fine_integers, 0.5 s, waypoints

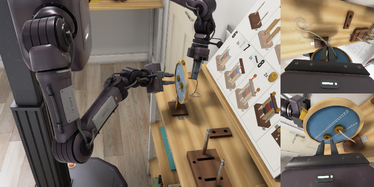R 443 78 147, 77 52 -38, 12 -70 -71, 19. L 542 96 149, -15 -43 -89, 12 -90 42, 5. Base. Camera 313 -899 809, 0 80 -60, 100 0 1
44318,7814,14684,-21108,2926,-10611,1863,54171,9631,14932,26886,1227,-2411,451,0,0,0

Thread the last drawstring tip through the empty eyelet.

44985,8149,14635,-20871,3447,-11263,1549,51592,9219,14986,26799,1242,-2476,38,12,1,1
